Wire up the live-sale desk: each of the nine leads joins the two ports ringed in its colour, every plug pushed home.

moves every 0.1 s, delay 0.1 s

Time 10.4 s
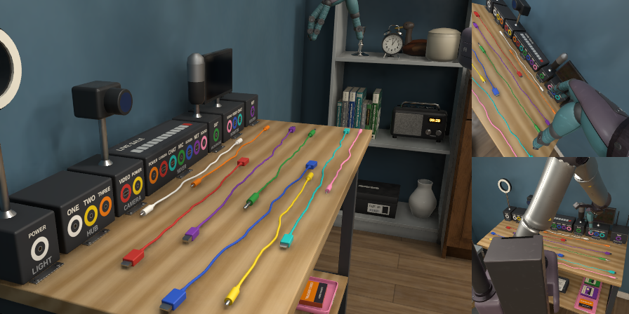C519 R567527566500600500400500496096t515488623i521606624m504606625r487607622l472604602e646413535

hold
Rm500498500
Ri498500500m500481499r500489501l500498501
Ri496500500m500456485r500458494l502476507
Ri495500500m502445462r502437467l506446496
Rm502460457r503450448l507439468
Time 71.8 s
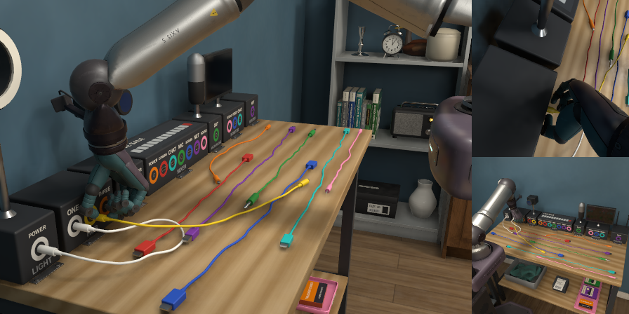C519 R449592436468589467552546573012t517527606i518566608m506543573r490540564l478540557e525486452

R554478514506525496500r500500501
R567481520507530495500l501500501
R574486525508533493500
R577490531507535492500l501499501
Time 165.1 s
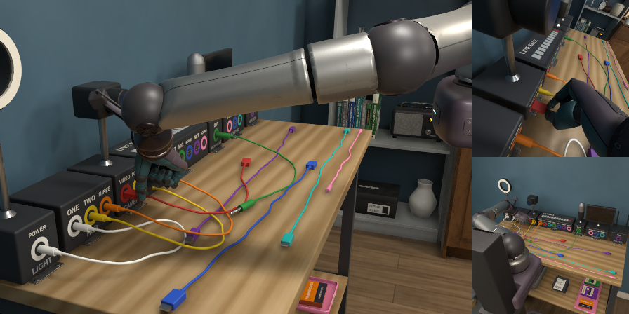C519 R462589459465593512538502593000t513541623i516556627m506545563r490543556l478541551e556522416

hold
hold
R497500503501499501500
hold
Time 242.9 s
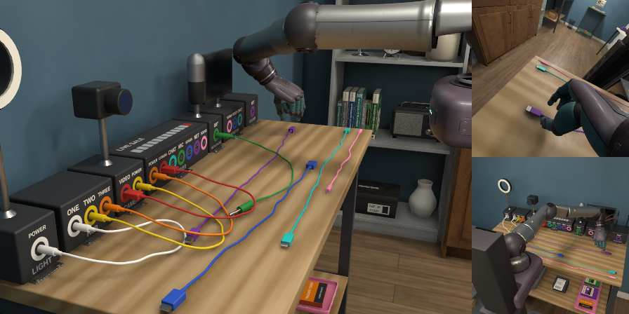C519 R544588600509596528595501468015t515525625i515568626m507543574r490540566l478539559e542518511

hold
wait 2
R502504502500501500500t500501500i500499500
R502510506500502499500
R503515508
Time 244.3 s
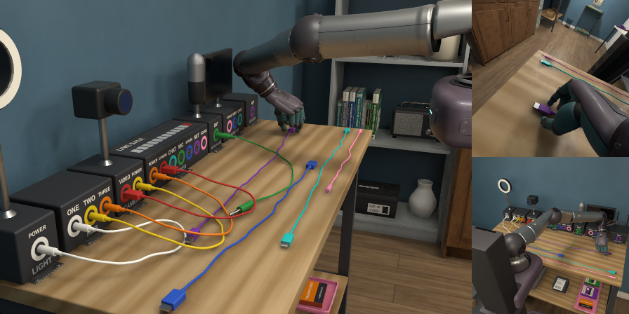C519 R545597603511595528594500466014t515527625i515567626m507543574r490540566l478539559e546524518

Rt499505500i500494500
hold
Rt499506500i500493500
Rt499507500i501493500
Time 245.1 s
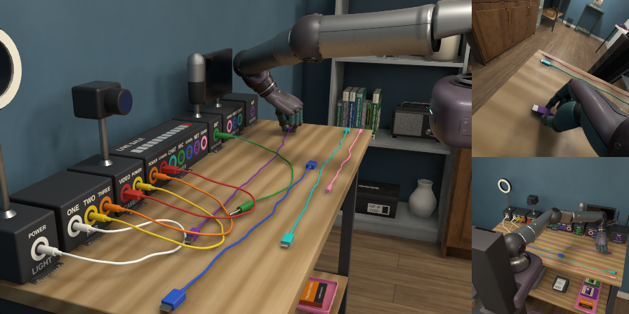C519 R545596603510595528594500466005t516530626i516557627m507543574r490540566l478539559e546524517

Rt502525491i505477489m500500497r500500497l501500497
Rt503532487i506472484r500500497
Rm500500497r500500497l500500497
Ri505473486m500500497r500500497
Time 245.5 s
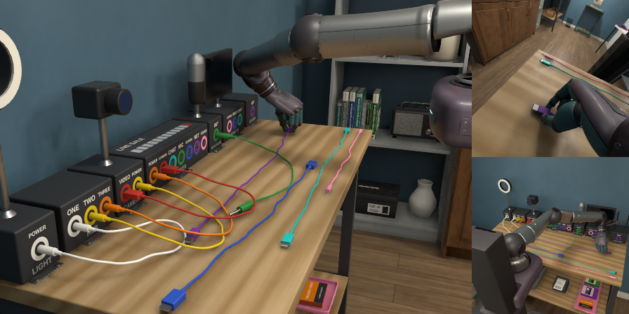C519 R545597603510595528594500466003t516532625i516555625m507544571r490540563l479539557e546524518

R502501499m500500497r500500497l500500498
Ri505473486m500500497r500500497l501501498
hold
Rm500500497r500501497l500501498
R502499499
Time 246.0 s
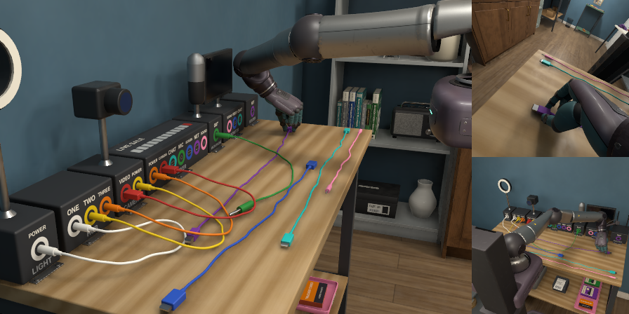C519 R545597603510595528594500466003t516532625i517556625m507544567r490540559l479540554e546524517

R502497499m500500497l500500498
R501494500r499501499l500501498
R501490500t501524492i503479491m500501498r499501499
R502485502500497500500t501516495i502487495m500501498
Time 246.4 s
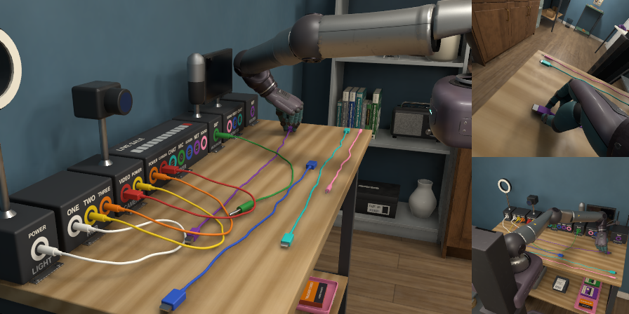C519 R545596603510596528594500466003t516532625i517556625m507544564r490541557l479541551e546524517

R504480505500491500500r500501499e493490487
R508477514500483500500e491490485
R515477527500476500500t502515496i501484494r500501499
R520478538500470500500
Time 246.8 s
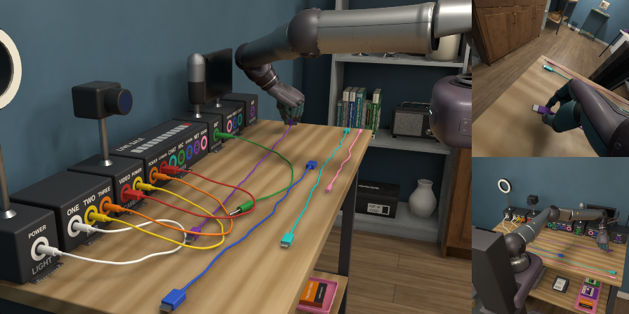C519 R546591605508596528597500474003t515533625i517557626m507545562r490542556l478542551e544521514

R523478545500467500500
R523478546501466500500t503518494i503482493
R521478544501468500500t503521493i504479492
R519480539501473500500t503524491i504477490
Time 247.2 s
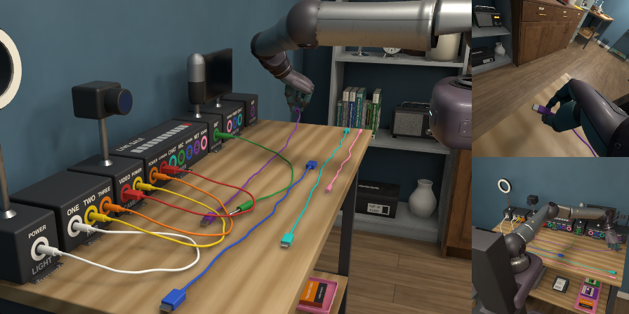C519 R552584619497596529600500510004t516532625i516557626m507545562r490543556l478542551e543516514

R516482534501481500500t503526490i505474488
R511486525t503529488i506472486e508495513
R507491514t502521493i503478491r500501500
Rt501514495i502485494
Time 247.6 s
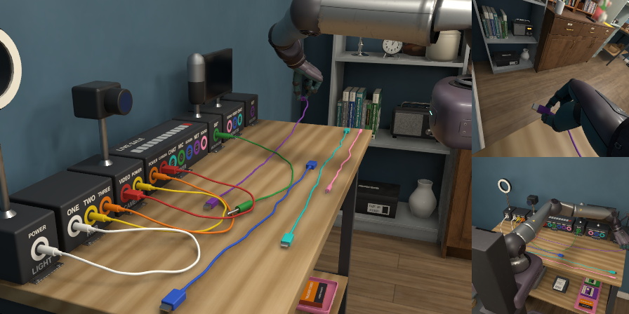C519 R557578631490596527594500534003t516533625i516557626m507545562r490543556l478542551e546510518

R502499501500499500500
R501499500i503485494
hold
hold
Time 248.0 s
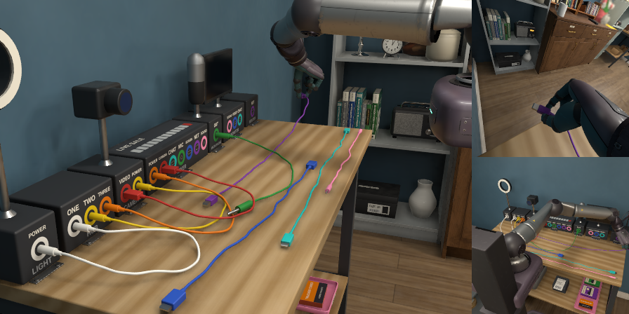C519 R558577632490596527593500536004t516532625i516557626m507545562r490543556l478542551e546510519

hold
R502495504
R503490510
R504485515
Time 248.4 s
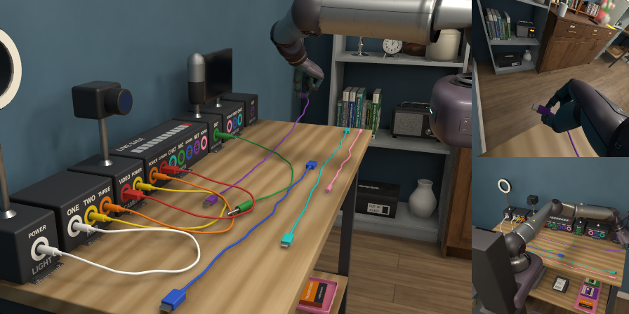C519 R558577633490596527593500536004t516532625i517557626m507545562r490543556l478542551e546510519

R504483517
R504483517
R504485515
R503490510
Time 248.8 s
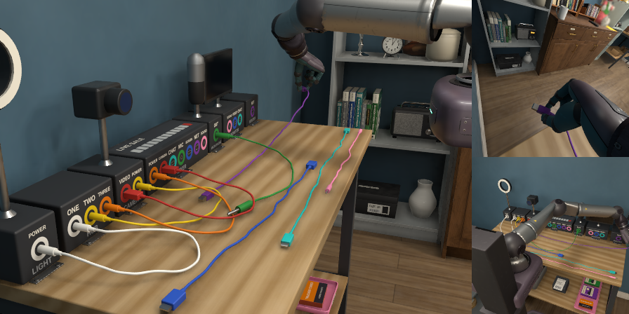C519 R559572638490596527593500536004t516532625i517557626m507545562r490543556l478542551e550509524

hold
hold
hold
hold
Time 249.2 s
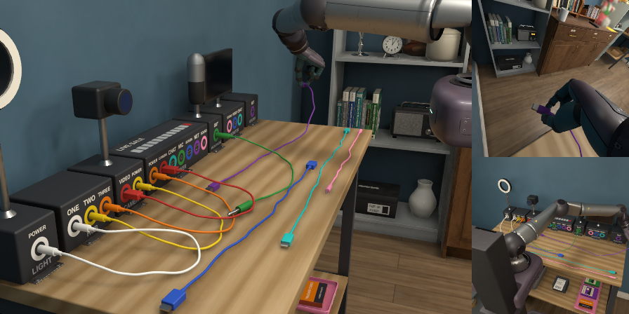C519 R560569641490596527593500536004t516532625i517557626m507545562r490543556l478542551e552508527

hold
R500499498
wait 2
R501499498
hold
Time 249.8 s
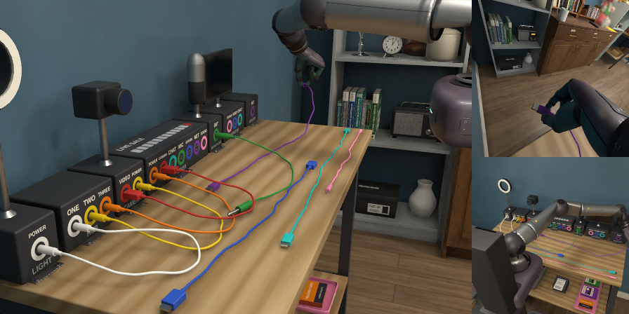C519 R559569641490596527593500536004t516532625i517557626m507545562r490543556l478542551e551508527

hold
hold
R495503495500494500500
R488509489500486500500
R478516481500475500500
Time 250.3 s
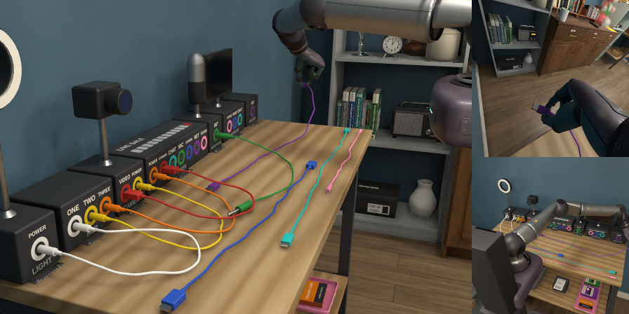C519 R559570640489596527593500537004t516532625i517557626m507545562r490543556l478542551e551508526

R471521476500468500500
R467525473500463500500
R465526472500461500500t502515496
R465526475500462500500t502517495i502483493
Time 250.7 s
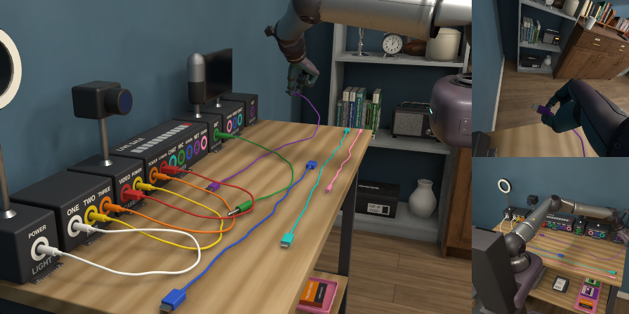C519 R550576633481596522576500565004t516532625i517557626m507545562r490543556l478542551e546503517

R466523479501465500500t502519494i502481492
R469518486501473500500t502522493i504478491
R473514491501482500500t503525491i505476489
R477510494500490500500t503527489i506473487
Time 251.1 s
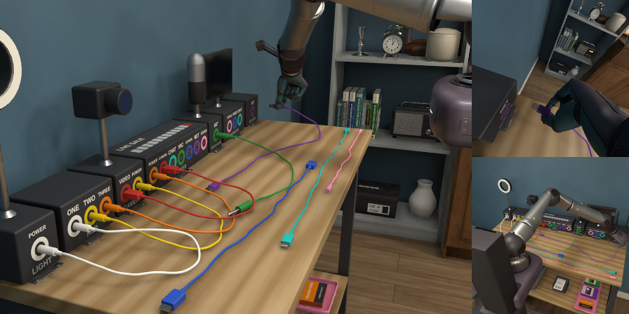C519 R538585626474596513544500590004t517532625i516556626m507545562r490543556l478542551e547493516

R480508496t502520494i504480492
R487505498t501514496i503485494
hold
hold
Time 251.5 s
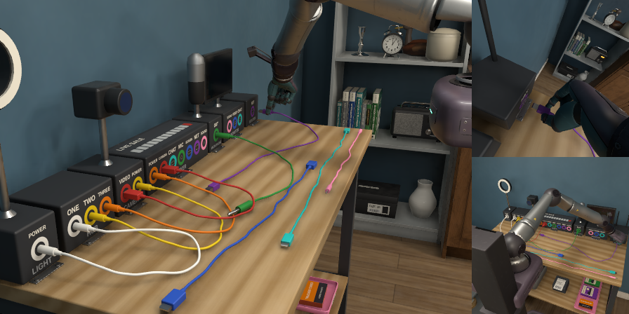C519 R531588624473596510536500593004t517532625i517557626m507545562r490543556l478542551e547494517

hold
hold
R498500501500503499500
R495500503500506498500
R492499504501506498500e489527490
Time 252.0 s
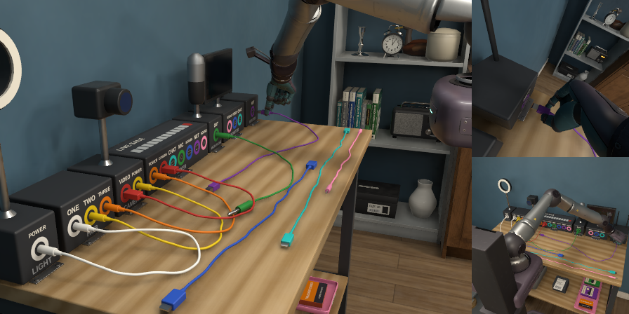C519 R530588624473596510536500593004t517532625i517557626m507545562r490543556l478542551e547495516

R492499504501505499500e492524494
R493499503
R495499502500501500500
R495499501
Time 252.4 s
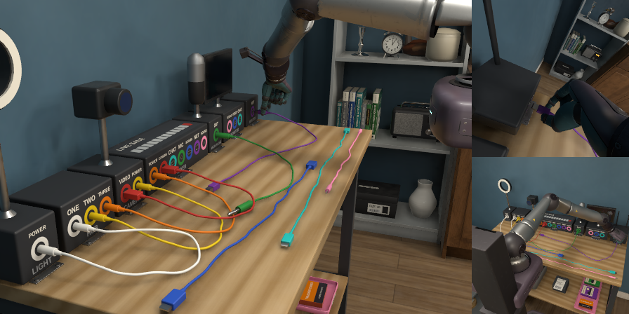C519 R528588626476596513542499591004t517532625i517557626m507545562r490543556l478542551e544503514

R496499501
R496499502
R496499502
hold
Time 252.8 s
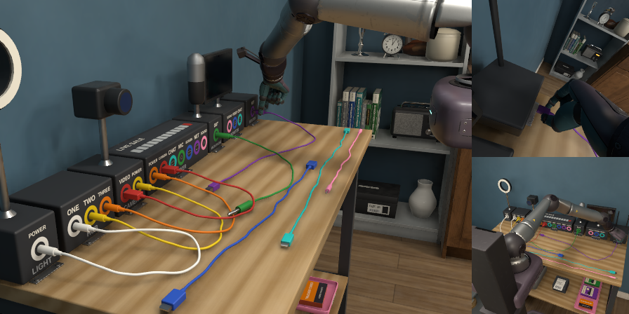C519 R526589627476596512542499591004t517532625i517557626m507545562r490543556l478542551e544504514

Rt502516495i502483493
Rt503519494i503480492
Rt504522492i504478490
Rt504524491i502474488
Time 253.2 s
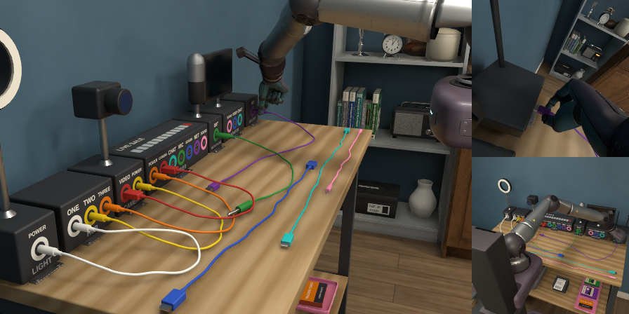C519 R526588627476596512543499590003t516533625i519557626m507545562r490543556l478542551e544505514

Rt504526490i501471485
Rt505524491i504475488
Rt506529488i505471485
R498499498501500500500t507535484i507466480
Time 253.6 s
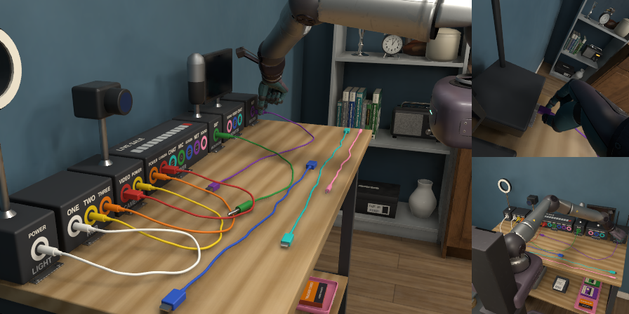C519 R525588627476596512542499591003t515533625i516557626m507545562r490543556l478542551e544505514

R496499498i507465480
R495499497502500500500
R495499498
R494499499502500499500
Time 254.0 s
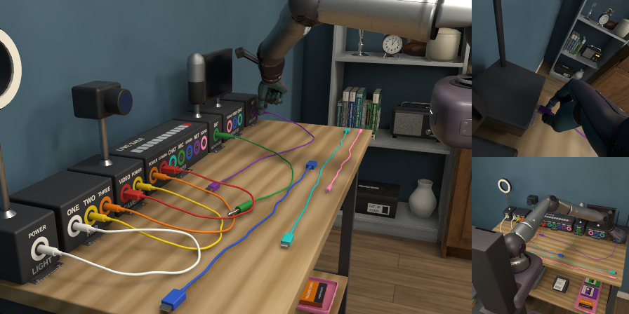C519 R525588627476596513543498590003t515533625i516556626m507545562r490543556l478542551e544505514

R492499500502499499500
R490499500
R488499500502499500500
R489499499
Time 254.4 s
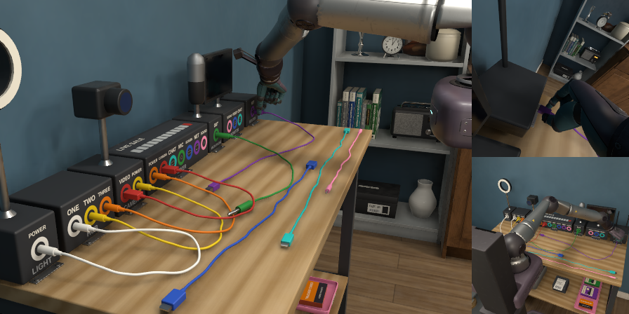C519 R524588627477596515543496590002t515533625i516557626m507545562r490543556l478542551e543507513

R487499499503499500500
R485499499
R484499499
R482499499t506535483
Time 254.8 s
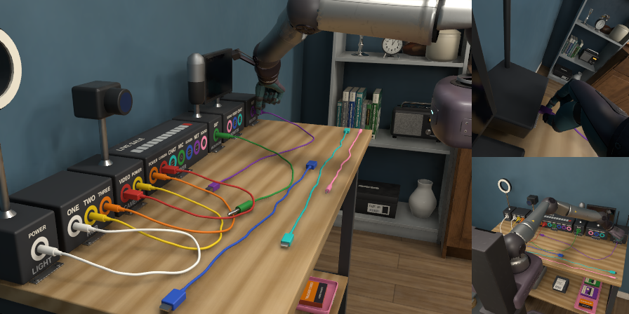C519 R523588627479596517543494590002t514534624i516557626m507545562r490543556l478542551e542509512

R482499499
R483499499498499503500
R486499499494499504500
R489499499
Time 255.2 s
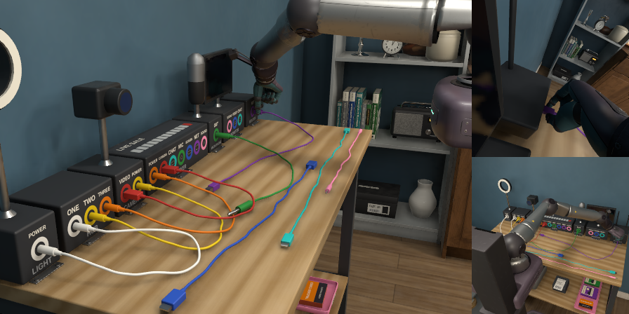C519 R521588628479596517544494590000t508537623i515560627m507545562r490543556l478542551e542510512

R495499498
R495499498
R495499497500498501500
hold
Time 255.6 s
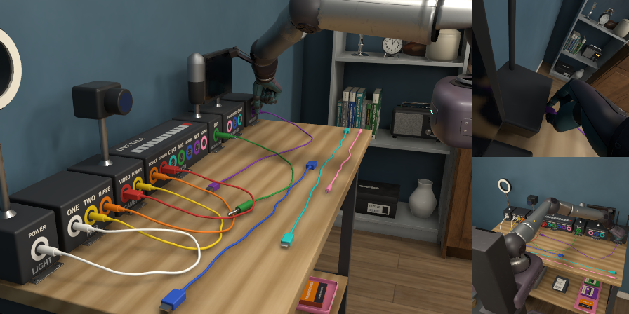C519 R521588628477596513544499590000t509538623i515560627m507545562r490543556l478542551e544508515

R494499497
hold
Rt510531485
Rt505518493i504477491
R496499496t500502500i500498500
R499496494500498501500t500498500i500502500
R503489491500495501500t501496500i500503499
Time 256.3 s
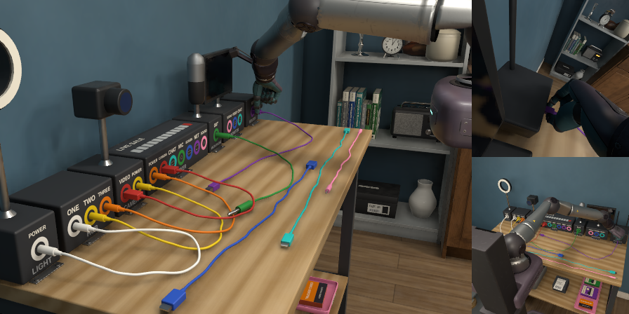C519 R521588628476596513543499590001t508537623i515562627m507545562r490543556l478542551e544508514

R507482482500490501500t502490500i500505498m500500502r500499502l500499501
R508477466500485501500t504491501m500500504r500497503l500498503
R504480446500481501500t504494501i500499497m500498507r500498507l501498506
R496489431500478500500t504497501i500499499m500498508r500500505
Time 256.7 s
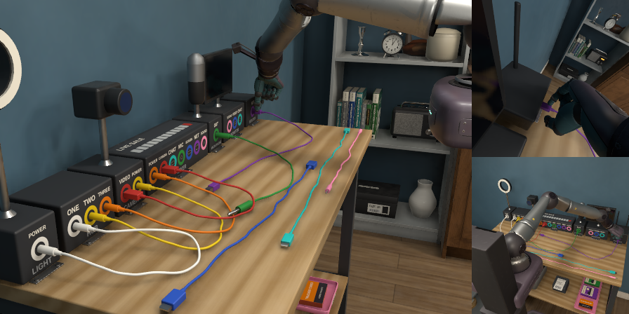C519 R521584623474596511534499594012t510530623i515569626m507545564r490542558l478541552e544497512

R489497423500475500500i500498500m500498505r500500503
R484500419499474500500m500500502r500500502l500500502
R482500419499473500500m499500502r500500502
R481499419499473500500t501500500r500500502l500500502
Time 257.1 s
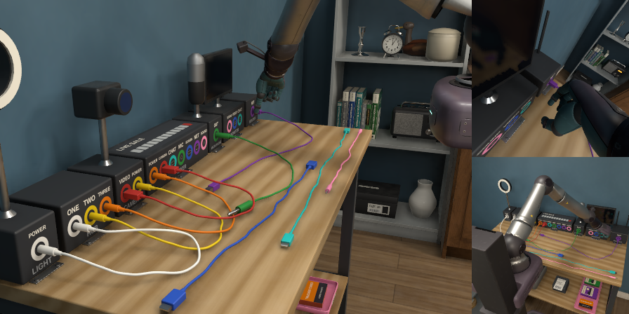C519 R519582599472596503508499600013t514527624i515568625m507542571r490541563l479539557e552473507

R481499419500473500500r500500502
R481500419500474500500m500501501
R481500419499474501500m500501501r500499501l500500501
R481500419499474501500
